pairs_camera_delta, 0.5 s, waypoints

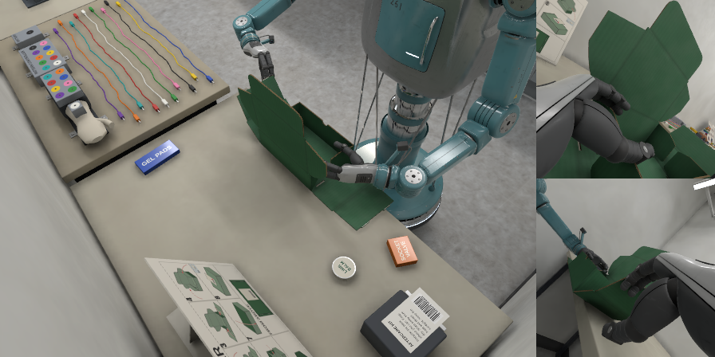R -1 -310 1247, 23 96 13, 18 9 -98, 56, tips 15 11 124, 21 82 125, 4 82 126. L 157 -68 1043, -60 -57 56, 80 -43 42, 62, tips 21 -9 125, 21 -86 125, 5 -88 125. Base. Camera 1700, -8 -58 -81

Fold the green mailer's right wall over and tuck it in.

R: position x=+6 y=+29 z=-72 rotation rx=+2.0 ry=-12.8 rz=-8.9 grip=-1 thumb thumb_x=+0 thumb_y=+0 thumb_z=+0 index index_x=+0 index_y=+0 index_z=+0 middle middle_x=+0 middle_y=+1 middle_z=+0 | L: position x=+0 y=+3 z=+7 rotation rx=+0.2 ry=+0.3 rz=+0.1 thumb thumb_x=-6 thumb_y=+1 thumb_z=+0 middle middle_x=-1 middle_y=+3 middle_z=+0 | base forward=+0 left=+0 turn_left=+0.0
